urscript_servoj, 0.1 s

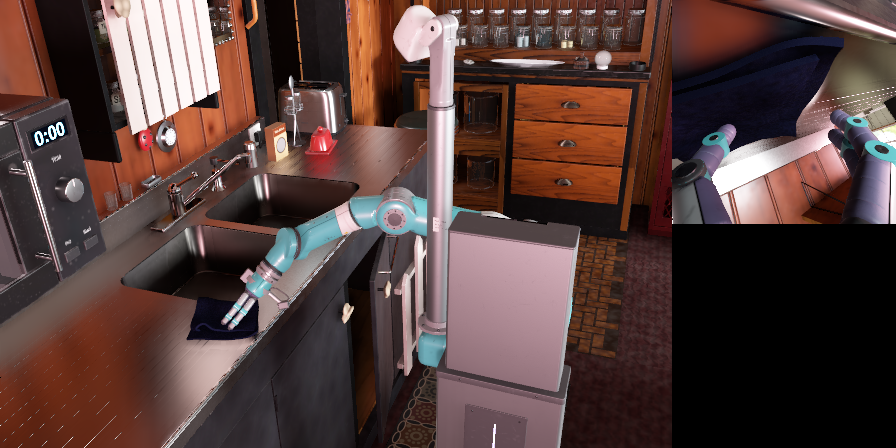R joints -103 67 51 46 36 -146, -187 619 943, -55 52 -66, -83 -45 34, 83, tips 0 -51 122, 10 46 123, -10 47 123. Torso joints 582. Camera -1278 -195 1839, 81 38 -45, 40 -91 -7
servoj([-1.8026, 1.1737, 0.8909, 0.7980, 0.6208, -2.5544])
rq_move(56)
set_thumb([0.000, -0.051, 0.122])
set_index([0.010, 0.046, 0.123])
set_middle([-0.010, 0.047, 0.123])
set_torso([0.582])

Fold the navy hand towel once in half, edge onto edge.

servoj([-1.8139, 1.1645, 0.9081, 0.6995, 0.5627, -2.4797])
rq_move(45)
set_thumb([0.000, -0.055, 0.121])
